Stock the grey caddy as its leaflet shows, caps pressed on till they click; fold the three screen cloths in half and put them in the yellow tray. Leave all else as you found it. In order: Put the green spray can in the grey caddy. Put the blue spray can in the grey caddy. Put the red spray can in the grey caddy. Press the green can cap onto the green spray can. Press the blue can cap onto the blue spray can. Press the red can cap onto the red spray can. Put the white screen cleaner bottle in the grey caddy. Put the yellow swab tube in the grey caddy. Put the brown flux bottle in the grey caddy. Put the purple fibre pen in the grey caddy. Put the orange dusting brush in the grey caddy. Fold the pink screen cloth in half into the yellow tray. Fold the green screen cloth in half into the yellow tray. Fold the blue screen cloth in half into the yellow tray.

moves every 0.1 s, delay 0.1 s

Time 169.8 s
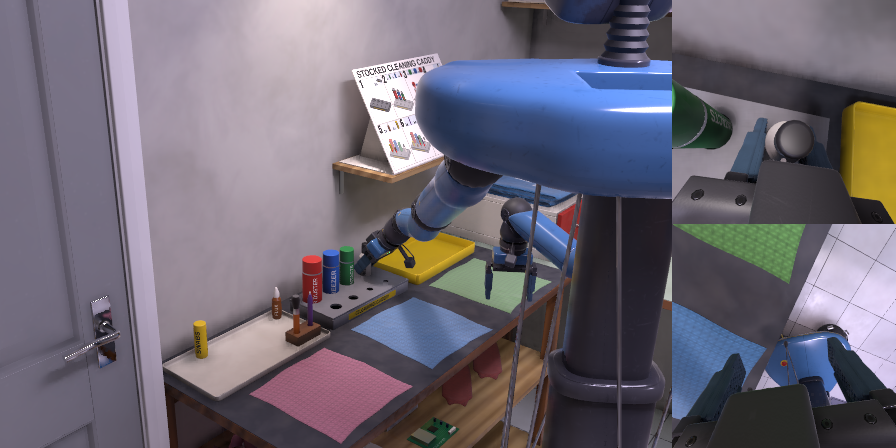C521 R612713674500600500599500490094e648662603 L520720736451577541564500577038e556640641

hold
hold
L500500500500500500515
L500500500500500500514
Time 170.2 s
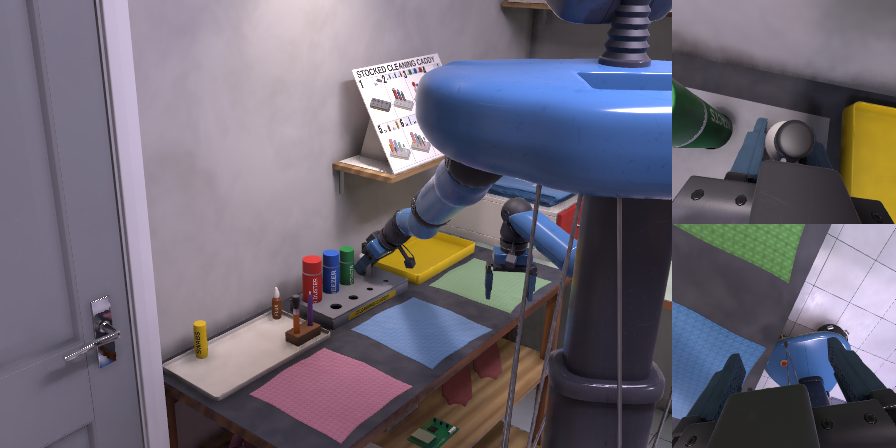C521 R612713674500600500599500490094e648662603 L520720736451577541564500577038e556639642

hold
hold
hold
hold
hold
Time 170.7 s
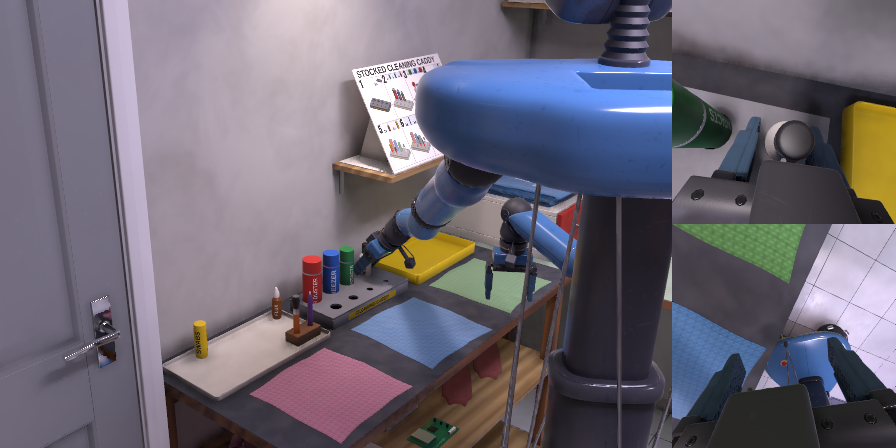C521 R612713674500600500599500490094e648662603 L520720736451577541564500577052e556639641

hold
L503497498
L507493494
L514489488
L519483483
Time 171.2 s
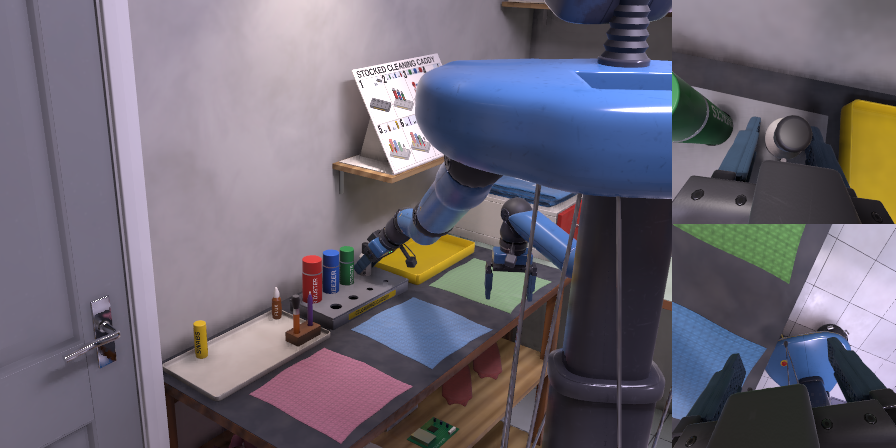C521 R612713674500600500599500490094e648662603 L521719735451577541564500577052e557645637

L522479477
L520477473499500500500
L509478468498500498500
L496480465498500497500
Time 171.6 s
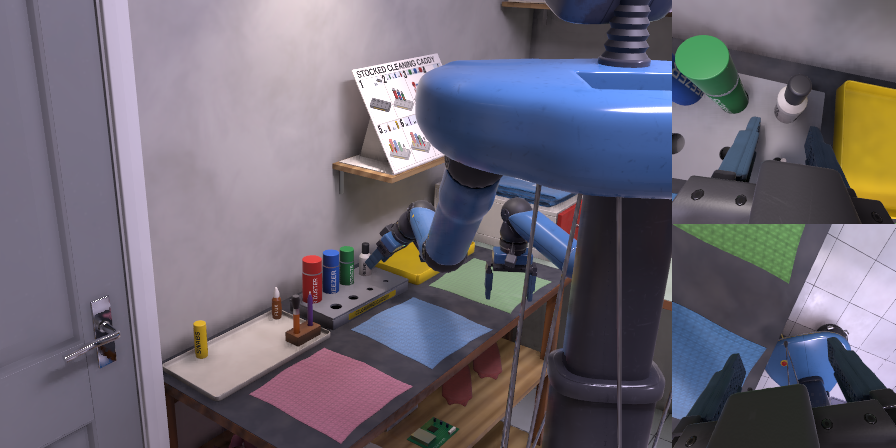C521 R612713674500600500599500490094e648662603 L530710726451577541564500577052e562660622

L484483464497500497500
L477486465496500496500
L475487465496499496500
L475487465496499496500
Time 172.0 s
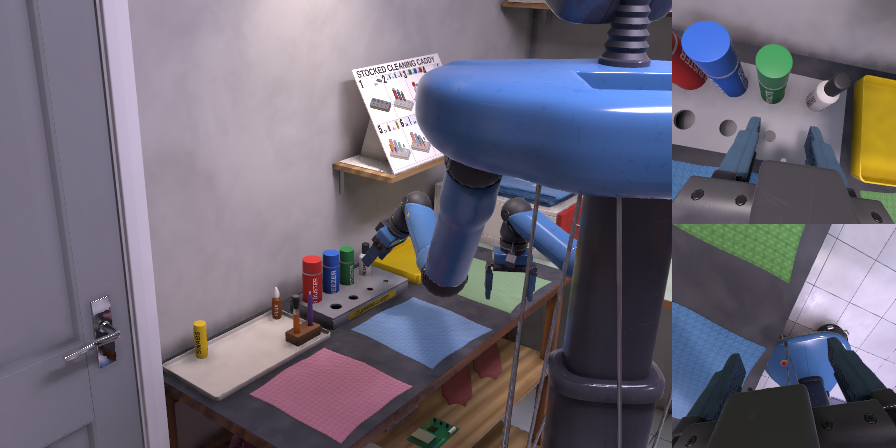C521 R612713674500600500599500490094e648662603 L525702710456581538565500576052e559668610

L475487465496500496500
L473488466496499496500
L471490467496499496500
L470492467497499497500
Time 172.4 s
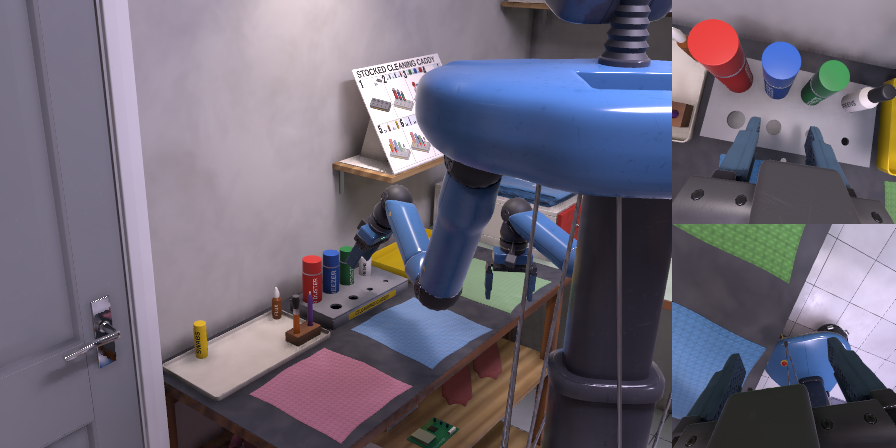C521 R612713674500600500599500490094e648662603 L514697695461586533564500577052e555671602

L468493468497499497500
L467495470497499497500
L466497471498498498500
L466498472498498498500
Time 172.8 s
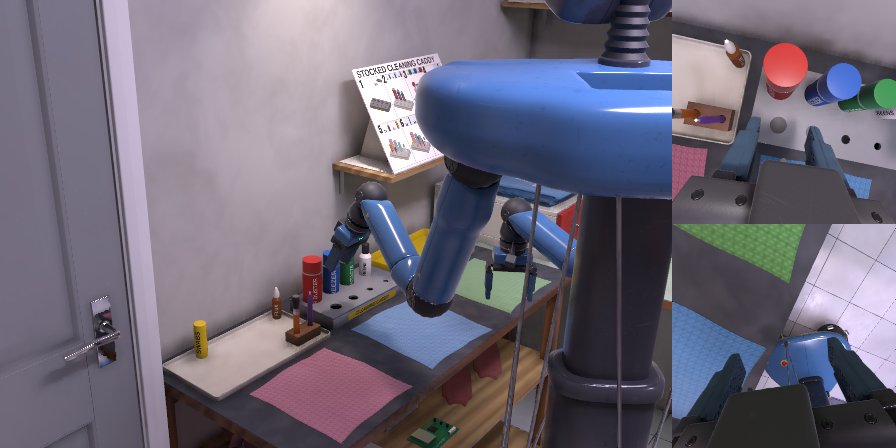C521 R612713674500600500599500490094e648662603 L500694681465589529564500577052e550672597

L465499473498498498500
L464499474498498498500
L464500474498498498500
L464500474498498498500
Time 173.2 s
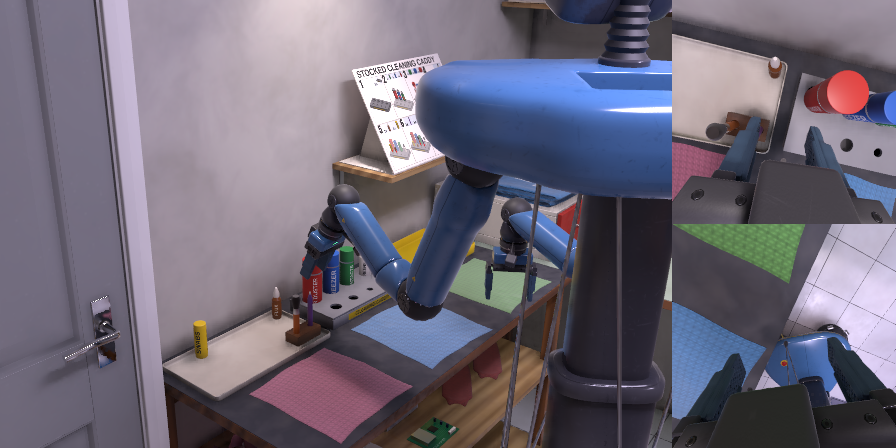C521 R612713674500600500599500490094e648662603 L484693670468591526561500579052e545672594

L464501473498498498500
L464500474498498498500
L464500475
L464502475499498499500
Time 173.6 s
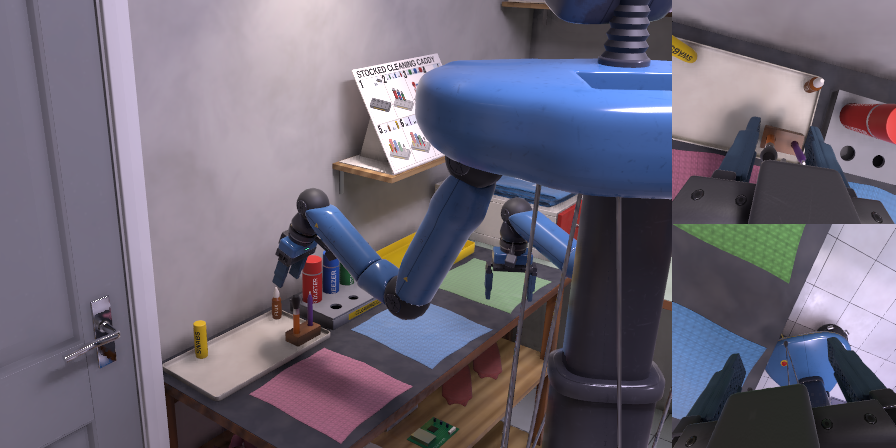C521 R612713674500600500599500490094e648662603 L468694658470593522559500581052e538671593

L463503476499498499500
L462504478499498499500
L461506479499498499500
L461508480499498499500
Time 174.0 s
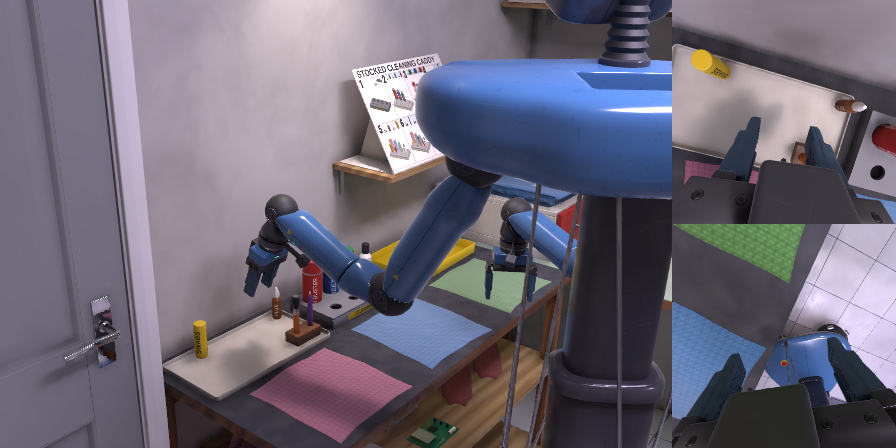C521 R612713674500600500599500490094e648662603 L452695648471594520557500582052e529668592

L461509482500498500500
L461509484500498501500
L461510484
L462513485500498500500
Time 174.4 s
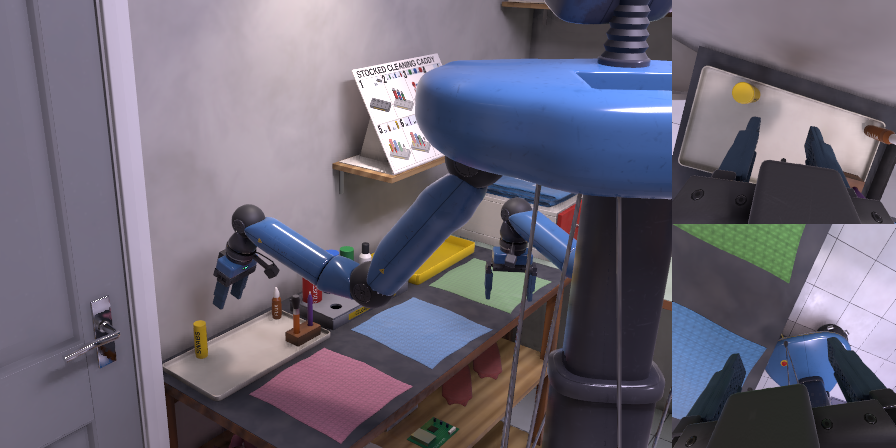C521 R612713674500600500599500490094e648662603 L434699640472594519555500584052e519663591

L468520487
L477526490500499501500
L488527495
L496524499
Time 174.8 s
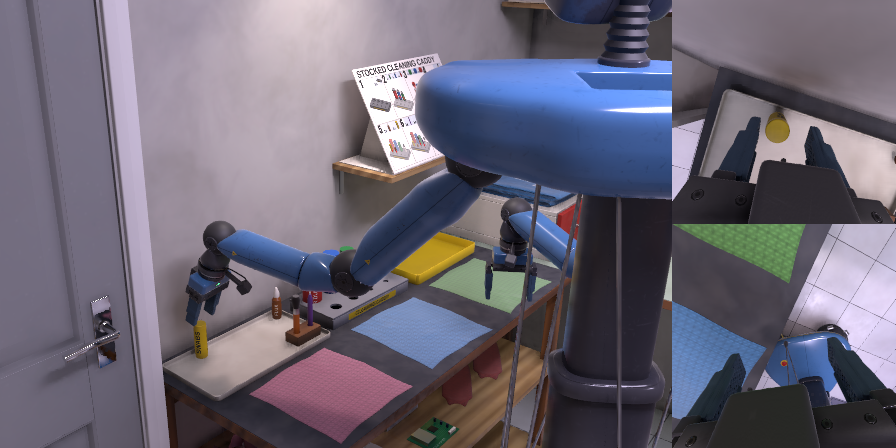C521 R612713674500600500599500490094e648662603 L420708634472594518553499585052e510656591

L500520501
L501517500
L500514500
L500512500
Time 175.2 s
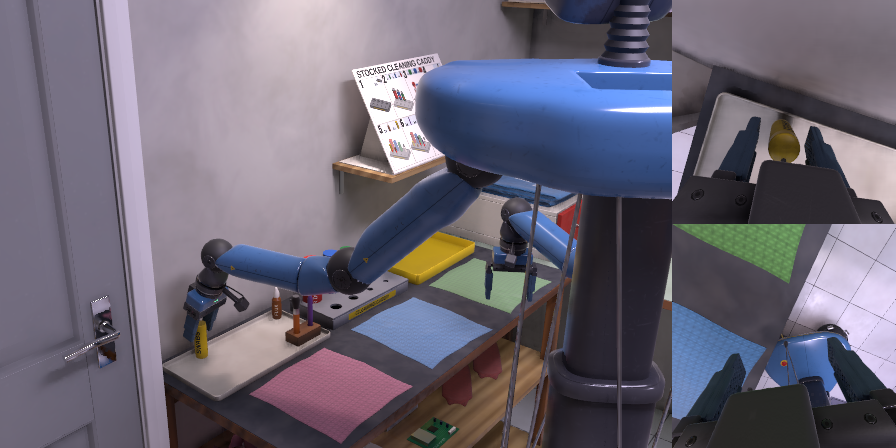C521 R612713674500600500599500490094e648662603 L419718634471594518553500585052e509656591

hold
hold
hold
L501500500
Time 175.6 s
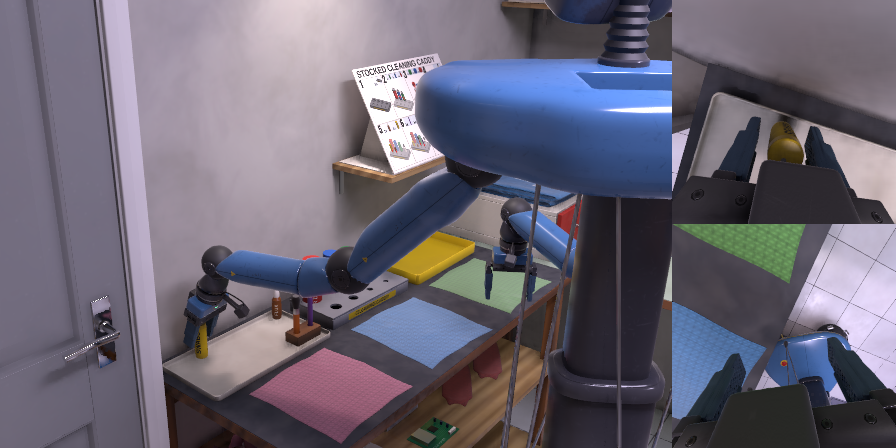C521 R612713674500600500599500490094e648662603 L419721634471594518553500585052e508655591

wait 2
L500500499500500500460
L500500499500500500460
L500499500500500500460
hold
L500499500500500500460
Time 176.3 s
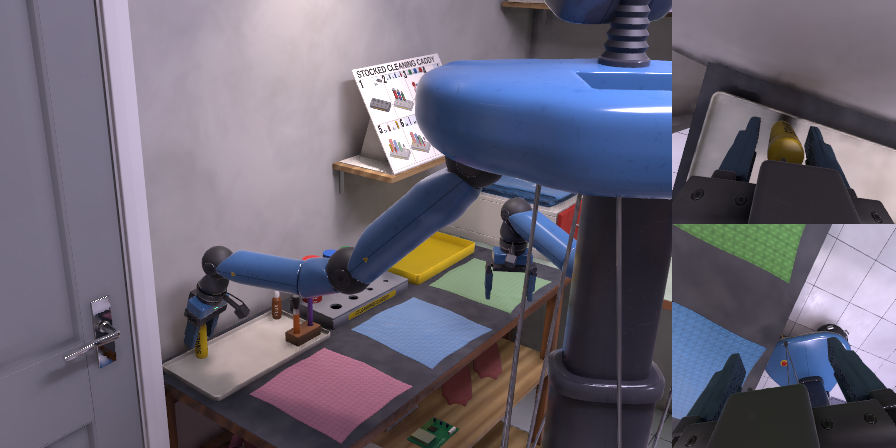C521 R612713674500600500599500490094e648662603 L419721634471594518553500585050e509655591

L500500500500500500465
hold
hold
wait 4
L501495499
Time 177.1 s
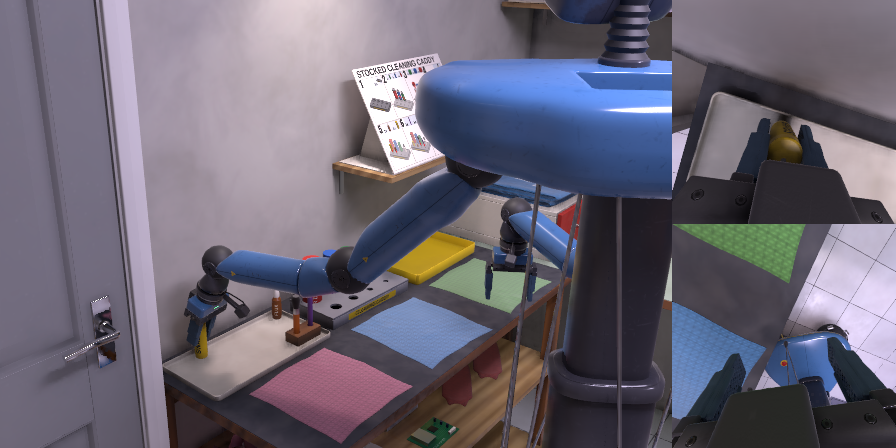C521 R612713674500600500599500490094e648662603 L419721634471594518553500585032e508655591

L502489499
L502481499
L504473500
L510467502
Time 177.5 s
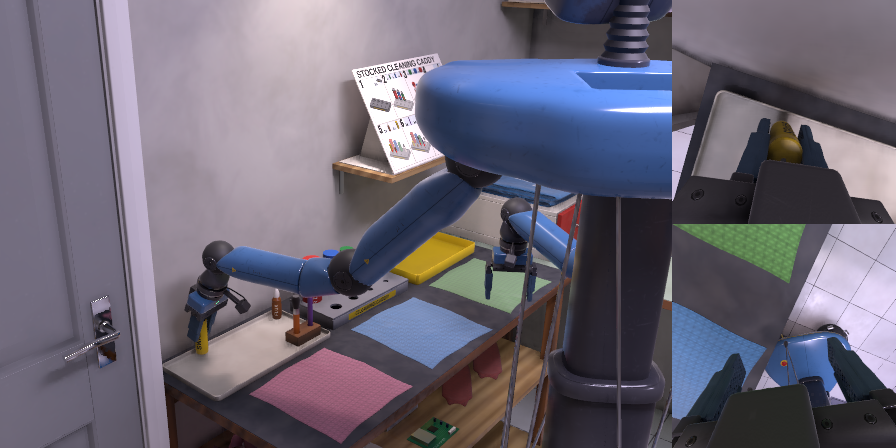C521 R612713674500600500599500490094e648662603 L420716634471594518553500585032e510657591

L518467505500501500500
L527475510500502500500
L534484515500502499500
L538490518500503499500
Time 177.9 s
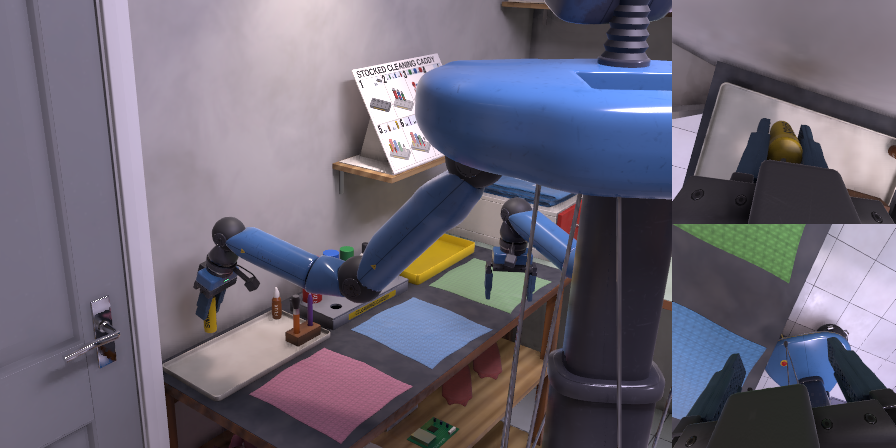C521 R612713674500600500599500490094e648662603 L427703636471594519554500584032e515661590

L539493518500503500500
L539494518500503500500
L539494519500503499500
L537495522500503499500
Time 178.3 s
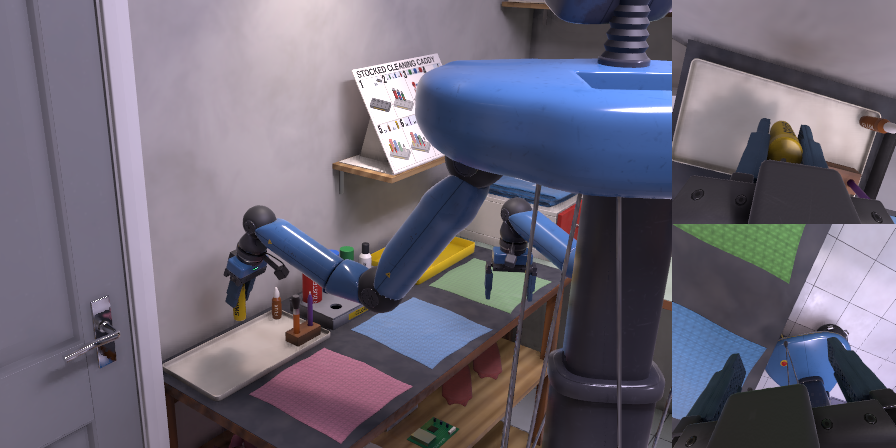C521 R612713674500600500599500490094e648662603 L444699644471594520558500582032e526666591

L536496524500503500500
L535497526500504500500
L533499528500504500500
L531499529500504499500
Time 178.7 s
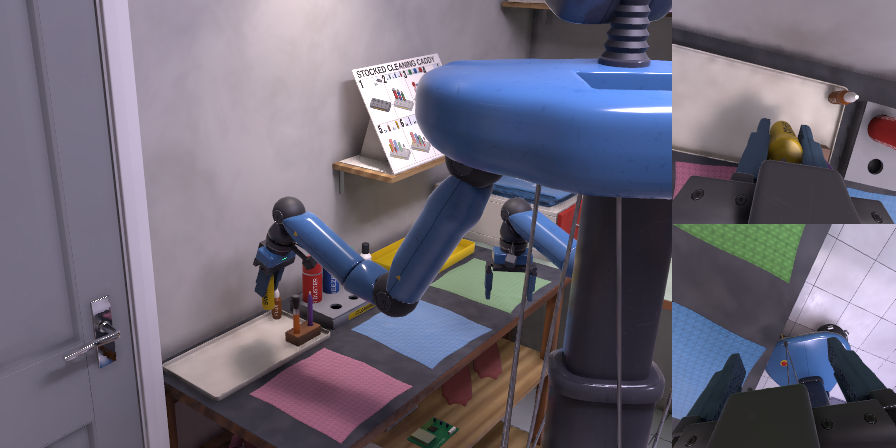C521 R612713674500600500599500490094e648662603 L460697654473594521562500579032e534669593

L531500529500504499500
L533502528500503500500
L535504525500502500500
L537505521
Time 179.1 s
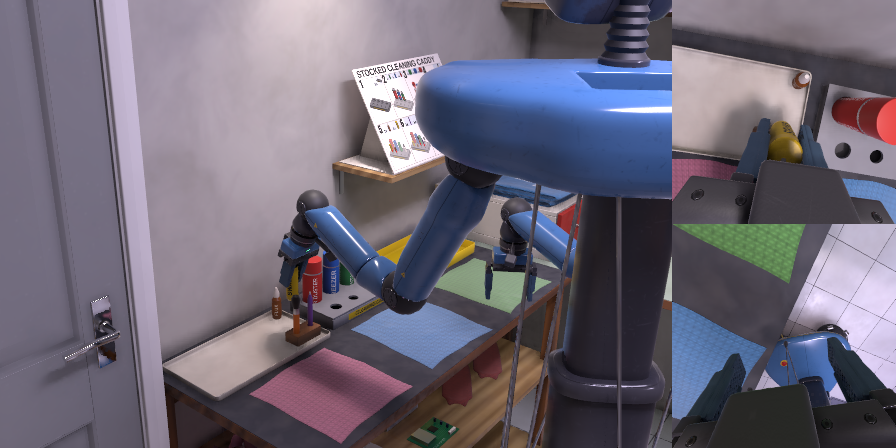C521 R612713674500600500599500490094e648662603 L474698667474594522566500575032e539670597

L538507518501501500500
L536510519
L533512521
L526512521
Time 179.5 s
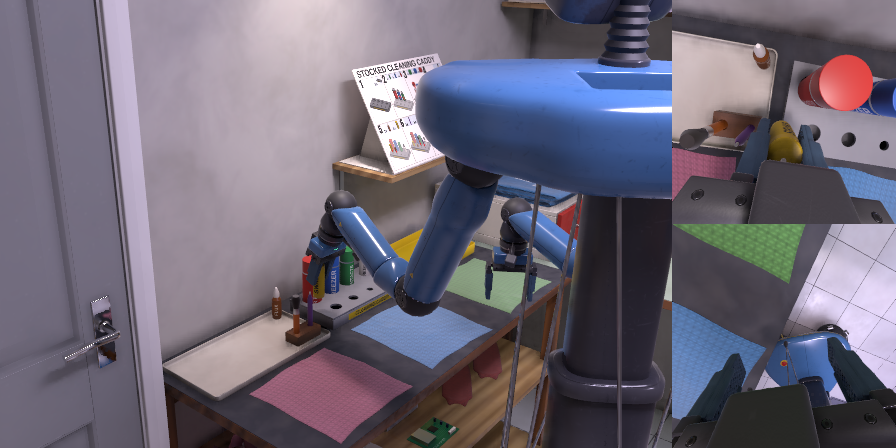C521 R612713674500600500599500490094e648662603 L491701675474594523567500574032e545671597

L519513519
L511512513
L505512506
L502510502
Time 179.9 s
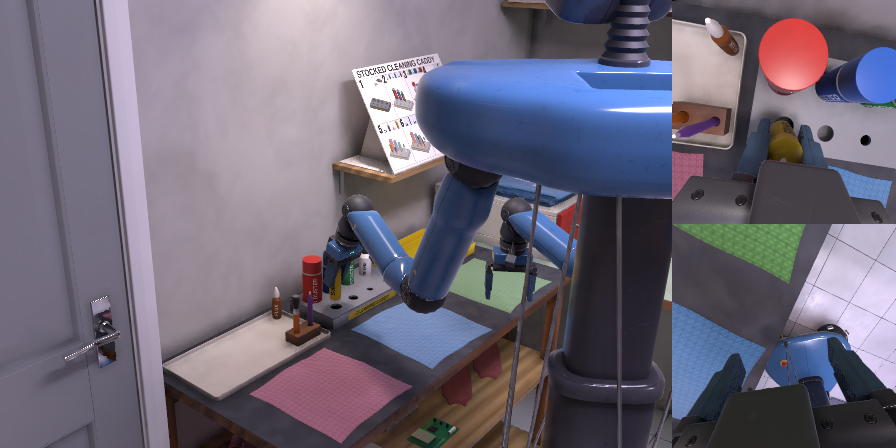C521 R612713674500600500599500490094e648662603 L500707683474594523567500574032e548671600

L501508500
L500505500
hold
hold
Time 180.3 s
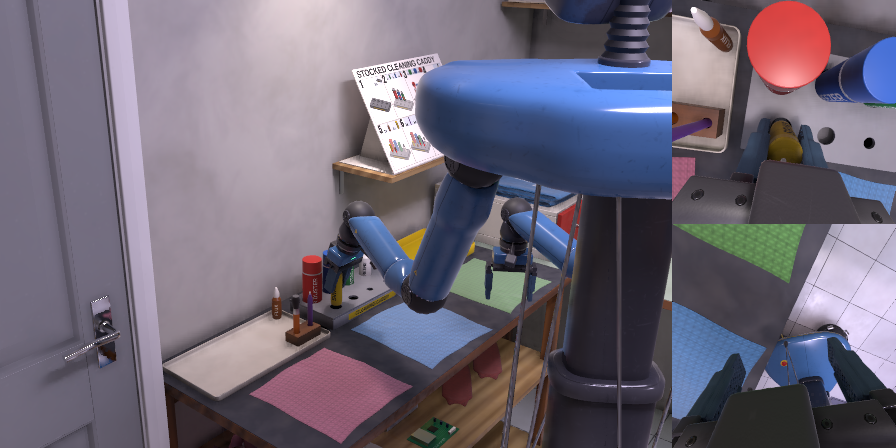C521 R612713674500600500599500490094e648662603 L500711684474594523567500574032e549671600

hold
L500500499
L500502499
L500505500
L500507500
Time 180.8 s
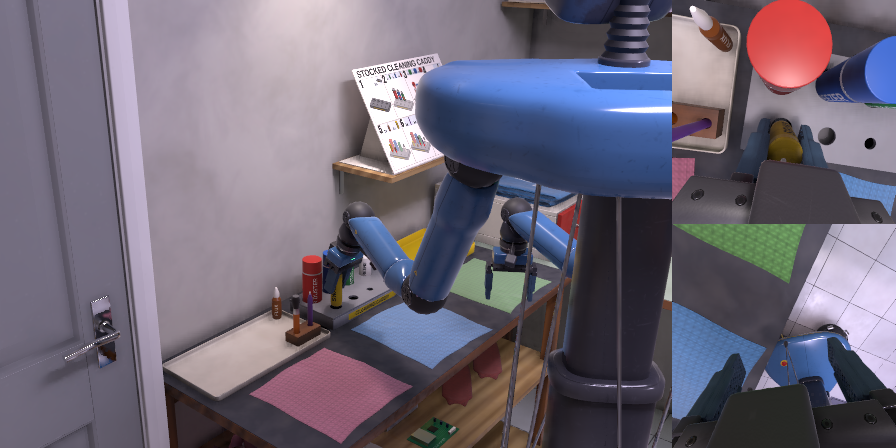C521 R612713674500600500599500490094e648662603 L500711684474594523567500574032e549671599

L500508500
L500509500
L500510500
L500510500
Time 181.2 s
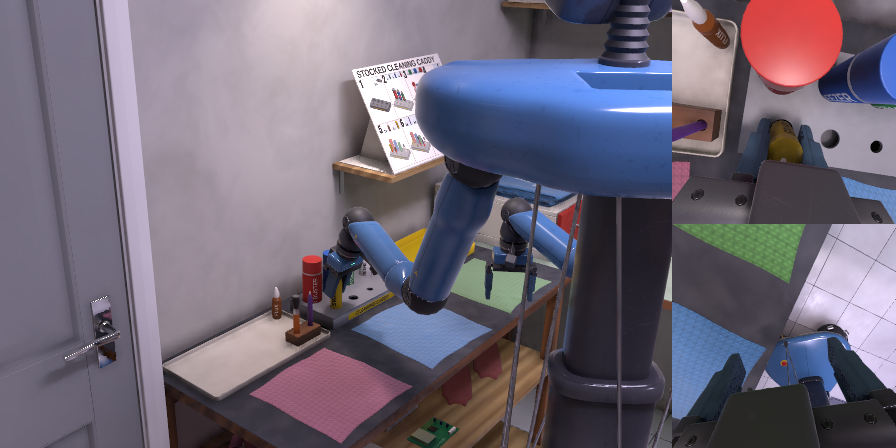C521 R612713674500600500599500490094e648662603 L500715684474594523567500574032e549671599

L500509500
L500508500
L500506499
L500503499
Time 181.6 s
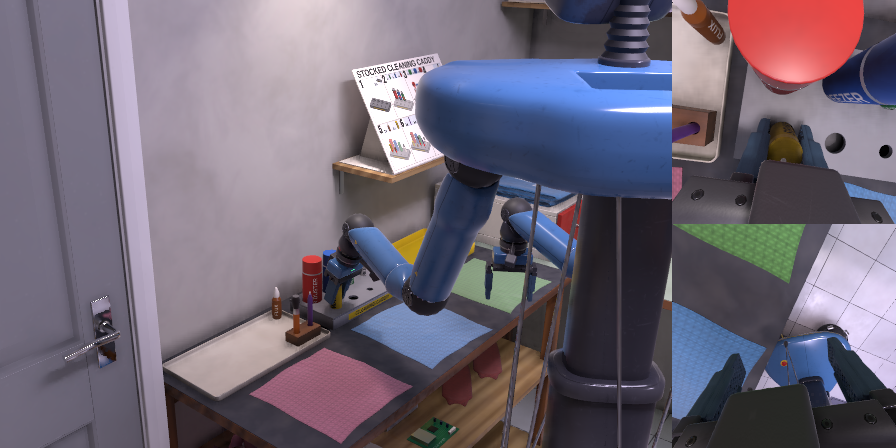C521 R612713674500600500599500490094e648662603 L500719684474594523567500574032e549672599

L500501500
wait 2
L501500500500500500514
L501500500500500500512
L500500500
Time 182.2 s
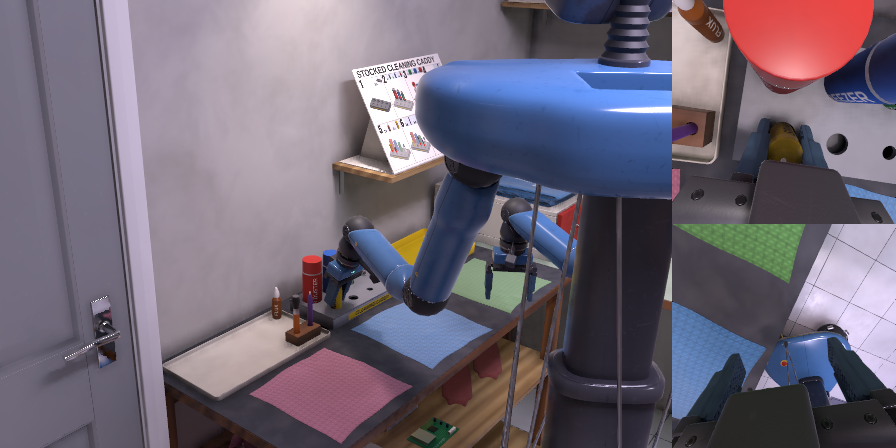C521 R612713674500600500599500490094e648662603 L500720684474594523567500574032e549672598

hold
hold
hold
hold
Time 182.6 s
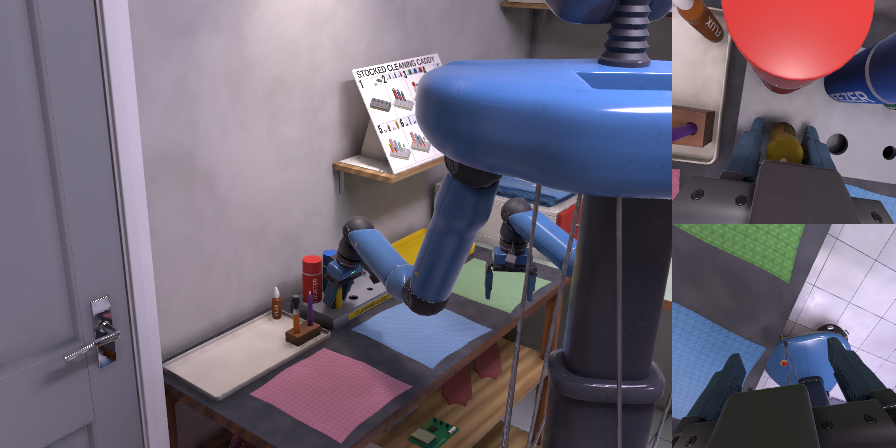C521 R612713674500600500599500490094e648662603 L500720684474594523567500574044e549672598

hold
L500495500
L501489499
L501480499
L500473499499500499500
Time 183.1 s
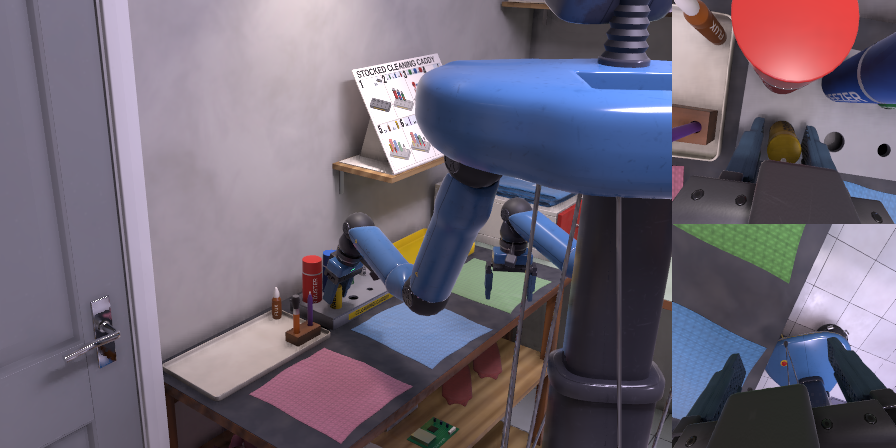C521 R612713674500600500599500490094e648662603 L500717684474594523567500574044e549672598

L499465498
L496461496499500499500
L487465490498501498500
L477473484498502498500
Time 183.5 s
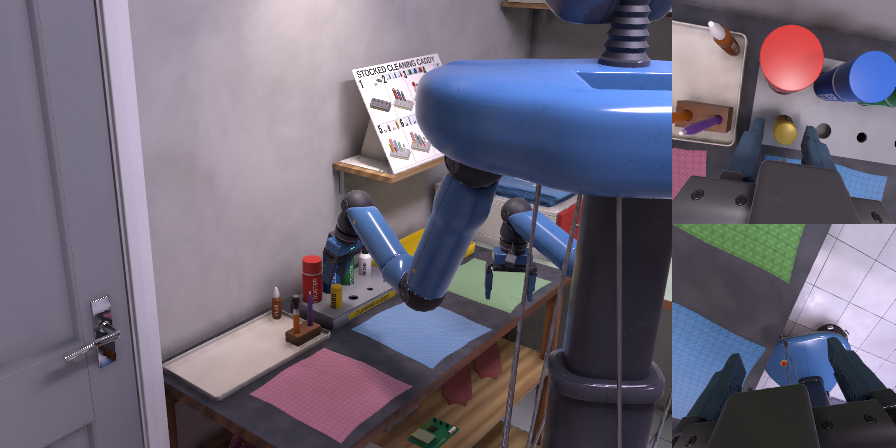C521 R612713674500600500599500490094e648662603 L499702682476594522567500574044e548670601

L469482480498503498500
L465490480498503498500
L462496487497502497500
L460500496497502497500
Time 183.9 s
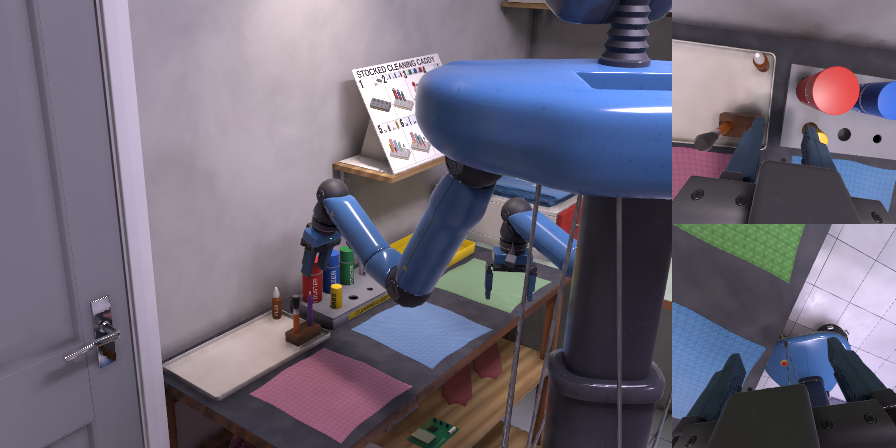C521 R612713674500600500599500490094e648662603 L485695675480596520570500571044e541668602

L460502507497502498500
L462507513497502498500
L467516515498502498500
L474525513499501499500
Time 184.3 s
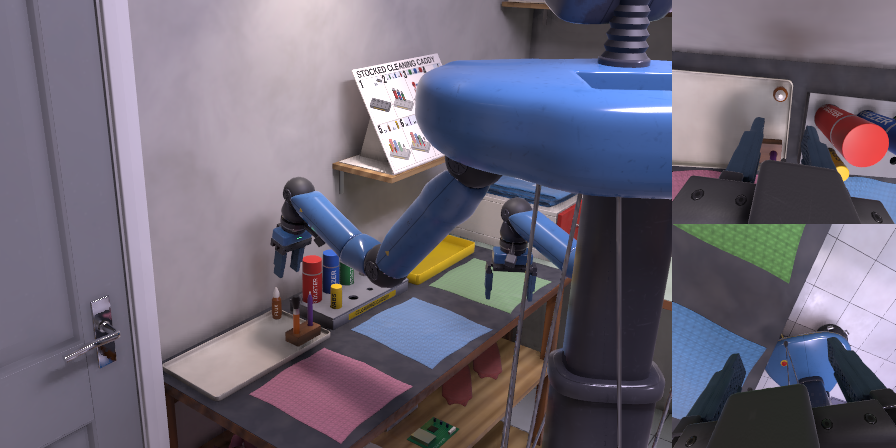C521 R612713674500600500599500490094e648662603 L468697678485598516573500569044e529660609

L485531509
L494534505500500500500
L499530503
L500524502
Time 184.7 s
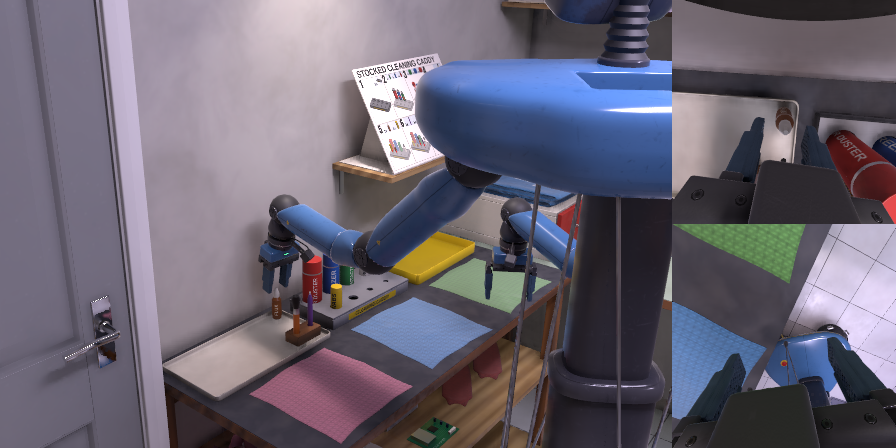C521 R612713674500600500599500490094e648662603 L462711681486598515573500568044e523654613

L500520502
L500517501
L500514501
L500511500
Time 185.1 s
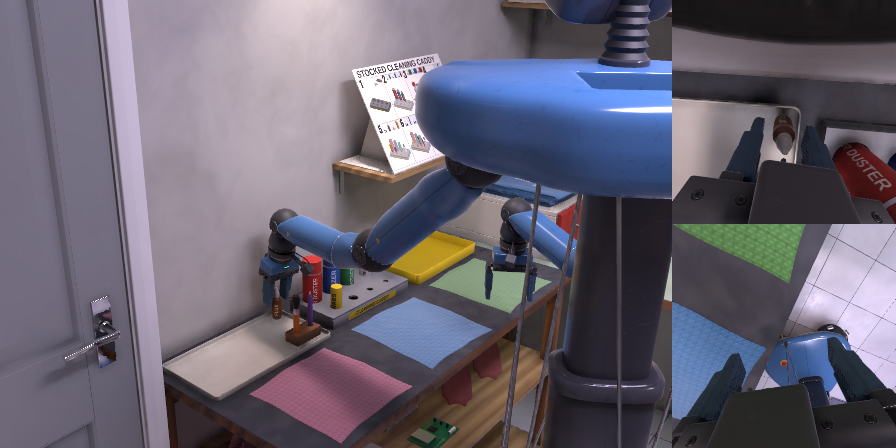C521 R612713674500600500599500490094e648662603 L461720682486598515573500568044e522653614

L501506500
hold
hold
hold
L500500500500500500460
